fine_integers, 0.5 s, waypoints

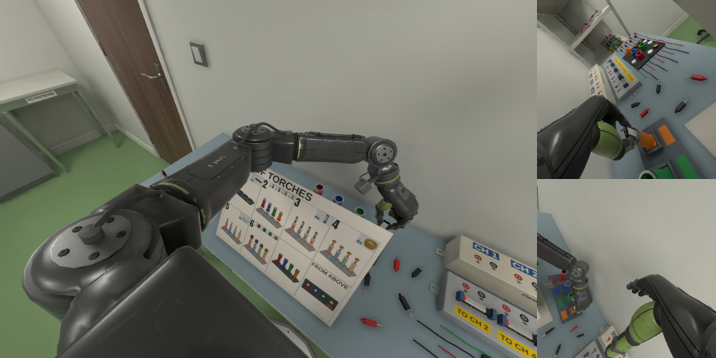R 489 -131 531, -1 -1 -100, 86 50 -1, 96, tips 15 -12 123, 21 106 124, 4 106 125, -13 107 122, -28 104 102. L 516 -38 131, 1 -2 -100, 7 100 -2, 4, tips 15 -33 124, 16 -60 125, 7 -45 63, -10 -42 56, -22 -42 51. Base. Head 38 47. Camera 88 48 621, 54 42 -73, 62 -79 0
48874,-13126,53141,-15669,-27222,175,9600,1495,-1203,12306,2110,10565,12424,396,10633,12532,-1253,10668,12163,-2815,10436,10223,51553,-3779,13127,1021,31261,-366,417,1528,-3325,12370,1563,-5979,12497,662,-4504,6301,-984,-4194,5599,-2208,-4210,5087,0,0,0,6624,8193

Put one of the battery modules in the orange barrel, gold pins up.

48902,-13137,53128,-15670,-27222,186,9600,1492,-1200,12307,2112,10562,12425,393,10631,12533,-1256,10666,12164,-2816,10434,10224,51603,-3752,13233,948,31271,-358,929,1508,-2952,12386,1557,-6341,12539,656,-4458,6300,-976,-4155,5598,-2174,-4212,5074,0,0,1,6622,8192
